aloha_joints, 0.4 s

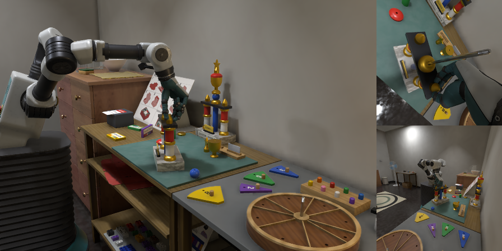R joints 13 130 80 131 -68 -28, 499 -568 924, -28 -24 -93, 90 26 -34, 18, tips 15 31 124, 24 65 125, 7 63 125, -10 40 61, -21 39 56. Torso joints 77. Base. Camera 4 -1609 1210, 46 85 -27, 88 -48 0
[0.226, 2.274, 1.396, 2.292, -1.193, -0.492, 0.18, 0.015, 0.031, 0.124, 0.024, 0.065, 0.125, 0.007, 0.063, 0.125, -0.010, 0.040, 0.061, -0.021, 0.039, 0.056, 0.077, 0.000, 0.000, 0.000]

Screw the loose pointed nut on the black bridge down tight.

[0.202, 2.294, 1.454, 2.088, -1.217, 0.250, 0.02, 0.016, 0.039, 0.122, 0.023, 0.064, 0.124, 0.007, 0.057, 0.123, -0.010, 0.041, 0.057, -0.021, 0.040, 0.053, 0.077, 0.000, 0.000, -0.001]
